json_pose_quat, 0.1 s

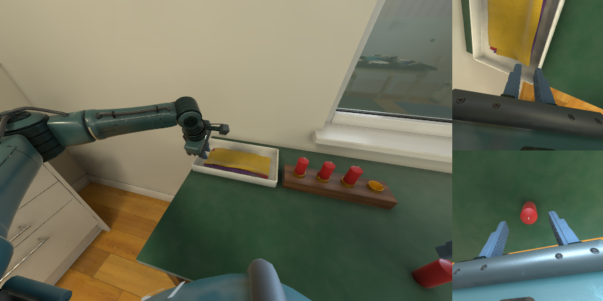R 310 -418 132, 14 -1 -99, -9 -100 0, 68. L 546 174 109, 38 -4 -93, -92 7 -38, 21. Base. Camera 114 16 481, 77 15 -62, 19 -98 0
{"right": {"position": [0.310, -0.418, 0.132], "rotation": [0.003, 0.997, -0.044, 0.070], "gripper": 0.068}, "left": {"position": [0.546, 0.174, 0.109], "rotation": [0.128, -0.665, 0.722, -0.144], "gripper": 0.021}, "base": [0.000, 0.000, 0.000]}

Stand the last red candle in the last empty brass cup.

{"right": {"position": [0.306, -0.419, 0.121], "rotation": [0.004, 0.997, -0.044, 0.069]}}
